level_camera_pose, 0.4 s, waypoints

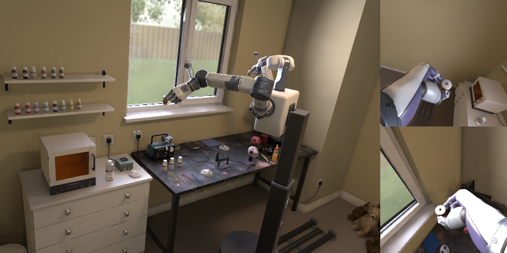R 562 351 2545, -58 70 40, 57 0 82, 4, tips 16 34 124, 16 60 125, 6 45 62, -10 43 56, -22 42 51. L -83 393 1487, -65 70 29, 42 0 91, 4, tips 15 -33 124, 16 -60 125, 6 -45 63, -10 -43 56, -22 -41 51. Base. Camera 1097, 4 33 94, 99 -11 0
R640588886442570540557500582004t500500500i500500500m500500500r500500500l500500500 L479598622435570529542500591004t500500500i500500500m500500500r500500500l500500500 B500500500

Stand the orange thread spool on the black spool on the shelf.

R640588886442571540557500582000t502512496i502488496m500499501r500499501 L479598622435570529542500591000t501490497i502510497 B541615379
